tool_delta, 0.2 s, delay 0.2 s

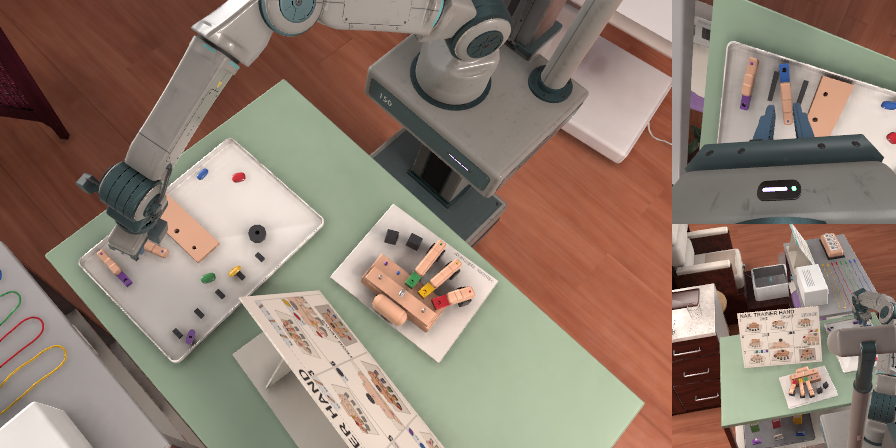R -280 998 399, -16 99 5, 37 1 93, 25. Base. Camera 1904, 6 91 40, 100 -7 0

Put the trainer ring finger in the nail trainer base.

R509504531499499500503 B500500500
